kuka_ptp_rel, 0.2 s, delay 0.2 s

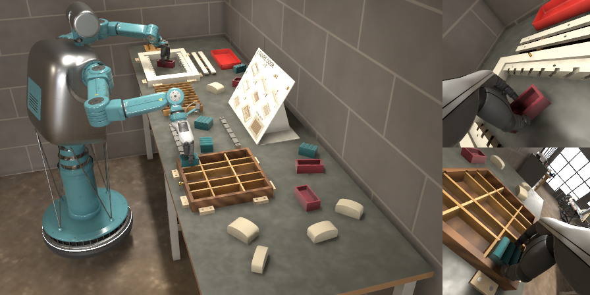R joints 107 121 -86 98 52 -93 85, 203 -755 66, 1 -1 -100, -36 -93 1, 25, tips 16 20 124, 16 74 125, 6 45 63. L joints 109 31 -98 77 58 -81 85, 691 236 35, -1 0 -100, -83 -56 0, 20, tips 15 -24 125, 15 -74 125, 6 -43 74. Torso joints 176. Base. Camera -550 -1994 978, 50 69 -52, 80 -60 -2

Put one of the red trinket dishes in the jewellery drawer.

R: PTP_REL {A1 -0.01, A2 0.14, A3 -0.17, A4 0.09, A5 -0.02, A6 0.17, A7 0.06}
R: GRIP(29.3)
R: SET_thumb({thumb_x -0.4, thumb_y -2.3, thumb_z 0.1})
R: SET_index({index_x -0.1, index_y 1.4, index_z 0.0})
L: PTP_REL {A1 1.22, A2 0.87, A3 1.09, A4 2.92, A5 0.86, A6 -0.29, A7 -1.73}
L: GRIP(4.4)
L: SET_thumb({thumb_x -1.0, thumb_y -1.1, thumb_z -0.6})
L: SET_middle({middle_x 0.0, middle_y 0.0, middle_z -1.7})
